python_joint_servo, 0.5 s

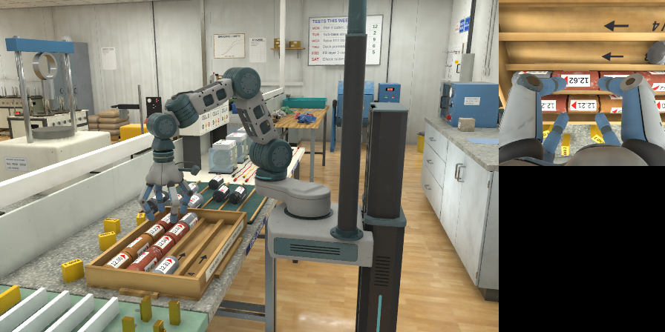R joints 32 -78 18 102 0 61 1, 464 182 111, 0 -1 -100, 71 70 -1, 78, tips 0 -48 157, 49 0 158, 0 49 157, -49 0 157. Torso joints 551. Base. Camera -46 1262 537, 22 -94 -24, -97 -23 -1
arm.servo_j([0.567, -1.368, 0.307, 1.781, 0.004, 1.060, 0.021])
arm.gripper.move(0.078)
arm.move_thumb(0.000, -0.048, 0.157)
arm.move_index(0.049, 0.000, 0.158)
arm.move_middle(0.000, 0.049, 0.157)
arm.move_ring(-0.049, 0.000, 0.157)
torso.move(0.551)
base.move(0.000, 0.000, 0.000)

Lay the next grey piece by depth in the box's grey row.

arm.servo_j([0.781, -1.277, 0.298, 1.786, 0.009, 1.062, -0.296])
